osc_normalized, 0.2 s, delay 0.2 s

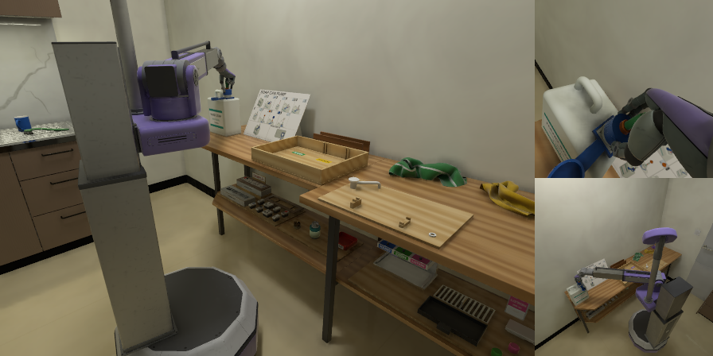R 529 715 1055, 0 0 -100, 84 55 0, 43, tips 11 19 122, 25 75 123, 6 78 123, -8 29 64, -17 31 57. Base. Camera -176 -1100 1254, 44 82 -37, 88 -48 -2

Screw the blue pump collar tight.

[0.000, 0.000, 0.000, 0.000, 0.000, 0.000, 0.38, -0.060, -0.093, 0.031, 0.017, 0.054, 0.012, 0.004, 0.060, 0.019, 0.000, 0.000, 0.000, 0.000, 0.000, 0.000, 0.000, 0.000, 0.000]
